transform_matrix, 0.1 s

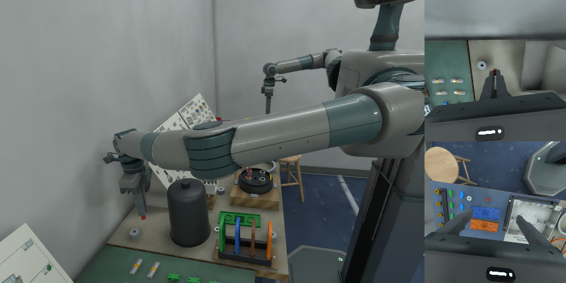R 352 -604 169, 0 0 -100, 0 100 0, 128. L 762 253 75, 1 0 -100, 13 -99 0, 6. Base. Camera 373 785 601, 22 -88 -41, -97 -22 -4
right matrix: -1.000 0.001 -0.002 0.352 0.001 1.000 0.001 -0.604 0.002 0.001 -1.000 0.169; gripper: 0.128
left matrix: 0.991 0.135 0.011 0.762 0.135 -0.991 0.000 0.253 0.011 0.002 -1.000 0.075; gripper: 0.006
base: 0.000 0.000 0.000

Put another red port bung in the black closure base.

right matrix: -1.000 0.001 -0.001 0.351 0.001 1.000 0.000 -0.604 0.001 0.000 -1.000 0.169
left matrix: 0.990 0.139 0.004 0.762 0.139 -0.990 -0.002 0.253 0.004 0.002 -1.000 0.145; gripper: 0.000
